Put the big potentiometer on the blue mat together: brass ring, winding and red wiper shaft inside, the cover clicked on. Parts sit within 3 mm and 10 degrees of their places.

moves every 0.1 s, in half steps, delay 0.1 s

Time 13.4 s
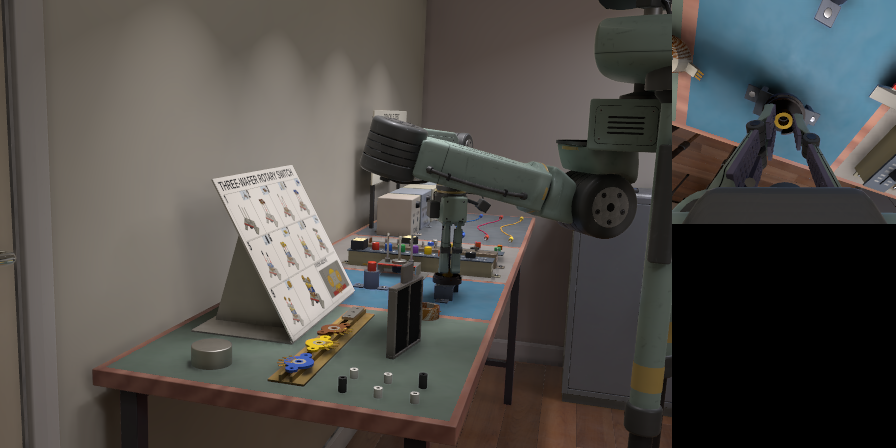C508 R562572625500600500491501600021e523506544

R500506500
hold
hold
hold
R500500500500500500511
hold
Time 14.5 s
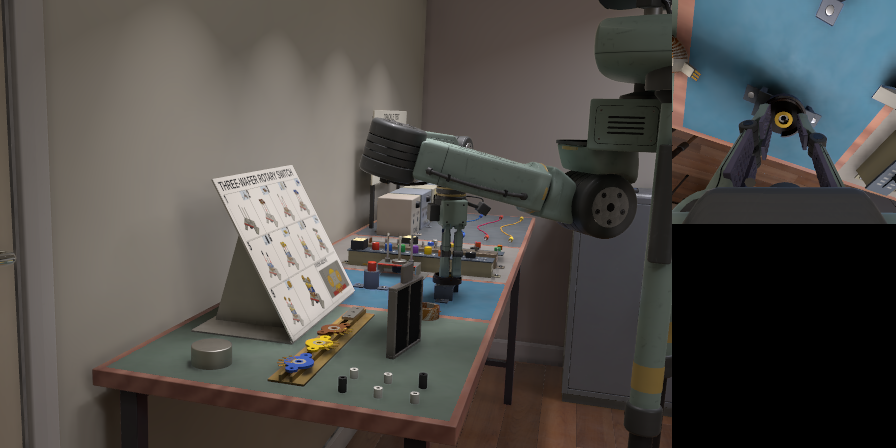C508 R562573625500600500491500600035e523507544

R486484468
R479486445
R471490424
R465494410500498500500
R464500404
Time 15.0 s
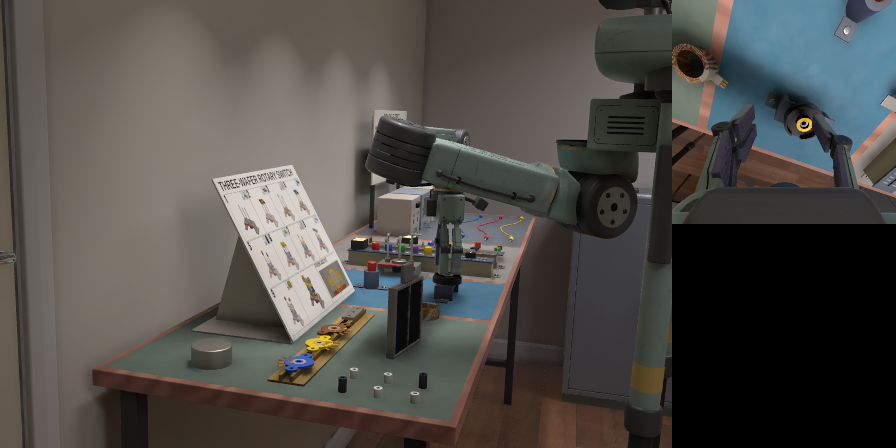C508 R558569615500600500490500600076e526507530

R462502400500498500500
R462506403500498500500
R465510410
R472516427497498500500
R479520447497498500500
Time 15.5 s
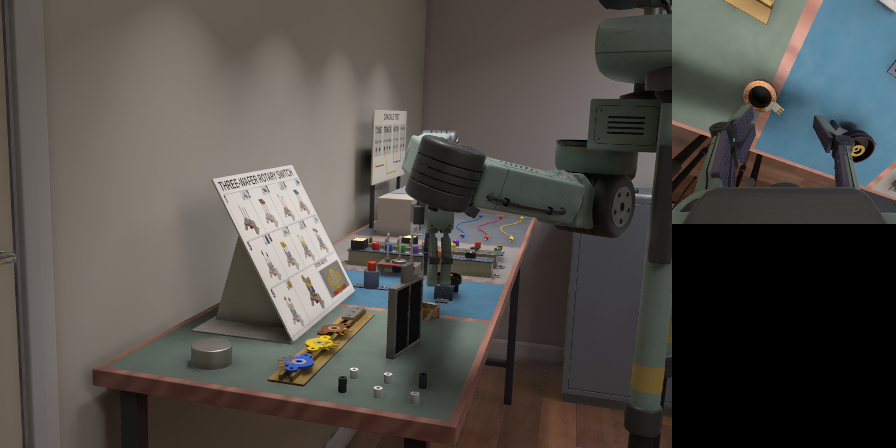C508 R548570590500600501489499599075e540513500

R488520469
R495514486
R500508497
hold
hold
